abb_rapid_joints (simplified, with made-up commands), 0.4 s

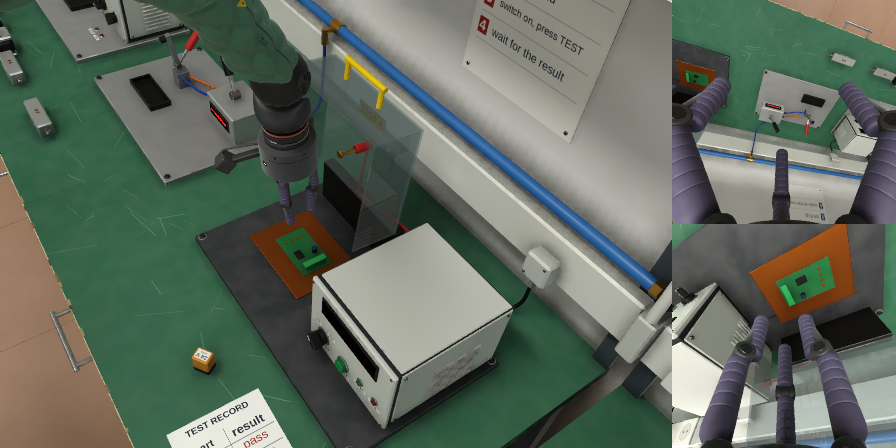R joints 39 43 22 68 -33 33 25, 508 -540 169, 5 -8 -100, 63 78 -3, 34. L joints -30 49 -6 74 -18 74 37, 573 -78 529, 0 0 -100, 0 100 0, 102. Torso joints 469. Camera -152 -700 861, 67 10 -73, 19 -98 5
T_ROB_R: MoveAbsJ [38.6,42.7,22.5,68.0,-33.0,32.7,25.4], v10, fine, tool0;
T_ROB_R: g_MoveTo 34.0;
T_ROB_L: MoveAbsJ [-30.1,49.0,-5.7,74.0,-18.1,73.7,36.9], v10, fine, tool0;
T_ROB_L: g_MoveTo 102.0;
Set_torso [468.7];

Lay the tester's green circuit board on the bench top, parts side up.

T_ROB_R: MoveAbsJ [42.1,58.3,18.6,55.9,-26.4,35.7,22.2], v300, fine, tool0;
